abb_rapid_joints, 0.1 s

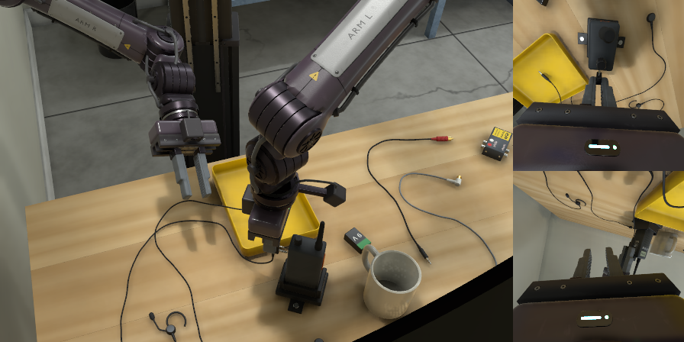R joints -1 22 -79 87 60 -14 3, 379 -7 932, 90 19 -38, -33 88 -33, 24. L joints 70 22 -109 73 -60 -10 32, 470 114 908, -1 0 -100, 94 -34 -1, 8. Torso joints 945. Base. Camera 992 48 1668, -66 5 -75, 6 100 2
T_ROB_R: MoveAbsJ [-1.2,21.6,-79.4,87.4,60.0,-13.9,2.9], vmax, fine, tool0;
T_ROB_R: g_MoveTo 24.5;
T_ROB_L: MoveAbsJ [69.6,21.6,-109.3,73.1,-59.5,-10.2,32.2], vmax, fine, tool0;
T_ROB_L: g_MoveTo 8.3;
Set_torso [944.6];
Set_base [0.0,0.0,0.0];

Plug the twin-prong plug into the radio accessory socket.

T_ROB_L: MoveAbsJ [69.7,21.9,-109.3,72.9,-59.4,-10.1,31.7], vmax, fine, tool0;
T_ROB_L: g_MoveTo 0.1;
Set_base [0.0,0.1,0.0];
